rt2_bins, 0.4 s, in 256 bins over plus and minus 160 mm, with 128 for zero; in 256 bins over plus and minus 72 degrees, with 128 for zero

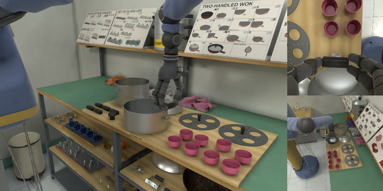R 654 -269 156, 0 0 -100, -99 10 0, 56, tips 0 -40 177, 15 39 178, -15 39 178. Camera -44 -806 473, 68 67 -31, 70 -71 0

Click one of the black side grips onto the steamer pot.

0 125 132 127 129 128 137 186 128 128 128 128 128 128 128 128 128
